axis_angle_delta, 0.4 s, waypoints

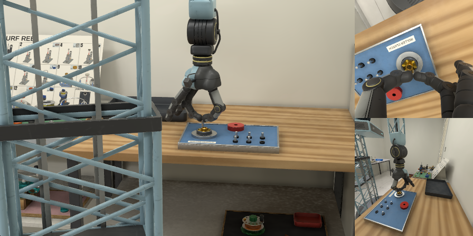R 448 -393 65, 0 0 -100, 70 71 0, 0, tips 0 -14 158, 30 105 171, 0 9 161, -30 113 167. Camera -1277 19 580, 94 -18 -28, -19 -98 -1

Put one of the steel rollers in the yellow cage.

position: 0.0 0.0 -1.1; thumb: 0.0 0.3 -0.2; index: 0.0 0.1 -0.1; middle: 0.0 -0.5 -0.2; ring: 0.0 0.0 0.0
